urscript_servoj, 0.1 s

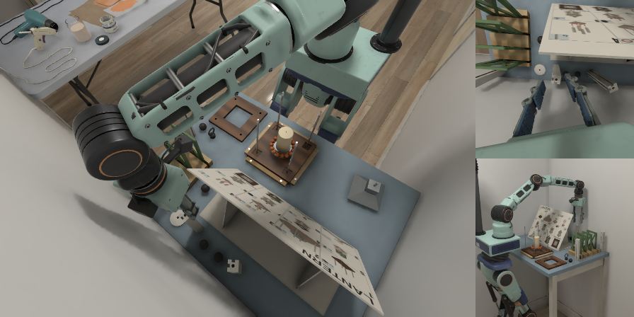R joints -19 60 -47 54 40 80 -38, 682 -7 202, 0 0 -100, -33 94 0, 50. Torso joints 403. Base. Camera 692 203 698, -33 -33 -88, -63 78 -6
servoj([-0.3295, 1.0440, -0.8221, 0.9399, 0.6990, 1.3912, -0.6549])
rq_move(163)
set_torso([0.403])
set_base([0.000, 0.000, 0.0000])

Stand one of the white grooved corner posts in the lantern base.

servoj([-0.3335, 1.0509, -0.8325, 0.9388, 0.7104, 1.3919, -0.5614])
set_base([0.000, 0.000, 0.0001])
